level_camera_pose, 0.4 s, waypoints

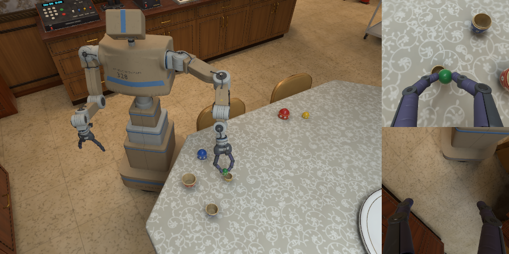R -608 1195 996, 0 100 0, 99 0 -16, 126, tips 0 -74 146, 0 74 147. L 163 1115 780, 12 87 -49, -97 0 -25, 23, tips 0 20 146, 0 -20 146. Base. Camera 1191, -1 71 70, 100 1 0
R348799499500600500599500484126t500500500i500500500 L541779445512587451403500475023t500500500i500500500 B500500500

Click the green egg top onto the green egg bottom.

L546782444512586451403500476008t500490497i500514495
